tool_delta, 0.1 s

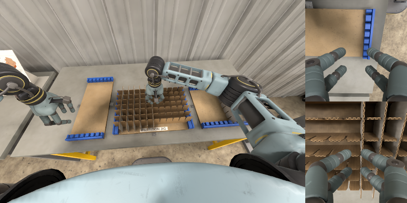R 10 491 329, 0 100 0, -100 0 -8, 15, tips 18 -16 131, 19 16 131, -19 16 131, -19 -16 131. L -374 412 191, 0 100 0, 9 0 -100, 34, tips 19 25 131, 19 -25 131, -19 -25 131, -19 25 131. Base. Head -4 57. Camera 593, 0 84 54, 100 0 0

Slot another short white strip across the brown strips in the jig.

R500450489500500500501t500499500i500500500m500500500r500500500 L500500500500500500500t500500500i500500500m500500500r500500500 B500500500
